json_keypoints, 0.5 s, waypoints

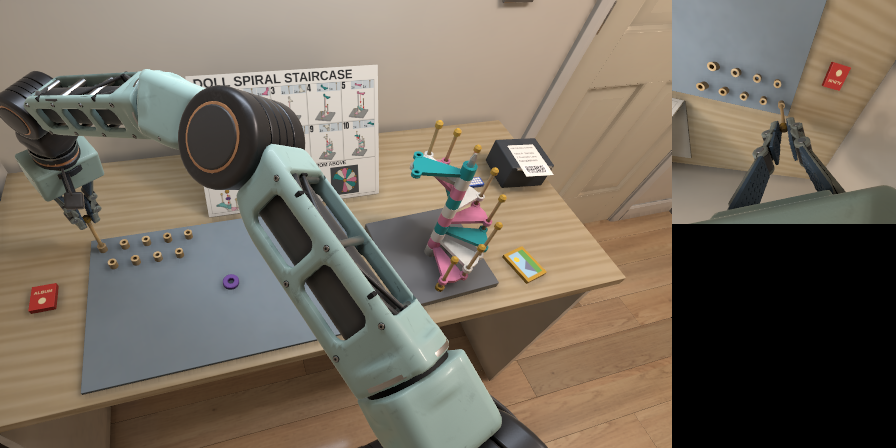R 705 261 118, 19 7 -98, -32 95 0, 13. Base. Camera 62 152 770, 52 -37 -77, -47 -88 10
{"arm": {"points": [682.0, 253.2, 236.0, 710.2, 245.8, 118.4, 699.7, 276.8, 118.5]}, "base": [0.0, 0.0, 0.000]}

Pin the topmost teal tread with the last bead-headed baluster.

{"arm": {"points": [674.9, 233.4, 282.2, 702.4, 228.4, 164.7, 693.5, 254.8, 164.8]}, "base": [-0.1, 0.0, 0.000]}
